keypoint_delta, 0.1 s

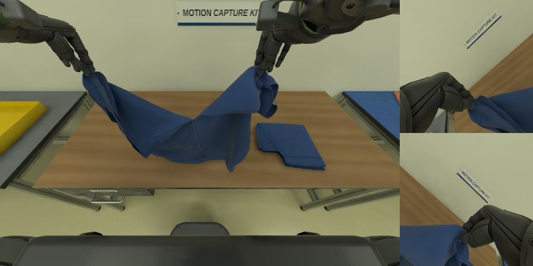R 136 145 300, 0 98 19, 0 -19 98, 0, tips 13 33 105, 17 45 106, 3 42 106, -10 38 102, -23 40 91. L -255 145 301, 1 98 19, 0 19 -98, 0, tips 13 -33 106, 18 -44 106, 4 -44 106, -10 -38 102, -24 -40 92. Base. Head 0 52. Camera 1440, 0 78 62, 100 0 0

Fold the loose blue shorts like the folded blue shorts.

R501500497500501495500502495t503533482i499481491m501488493l500500500 L500501496500502492500501501t505463480i498522490m501510495r500499500l500499500 E500500
